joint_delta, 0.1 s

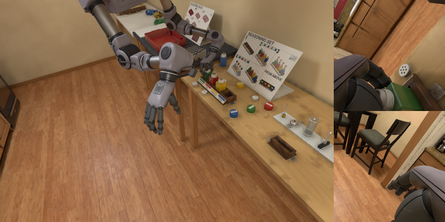R joints 31 5 74 -35 -96 85, 576 -420 323, 13 -4 -99, -2 -100 3, 96, tips 15 -12 123, 26 105 124, 5 106 125, -16 106 122, -40 102 103. L joints -2 19 83 58 -91 -131, 340 290 72, 25 -15 -96, 50 87 0, 40, tips 15 -17 124, 23 -73 125, 5 -73 125, -12 -42 56, -28 -40 51. Torso joints 779. Base. Camera 935 -798 809, -53 55 -64, 79 60 -13

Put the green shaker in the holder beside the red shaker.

L499500502499500501491t500497500i500501500m500501500r500500501l500500500 B500500500
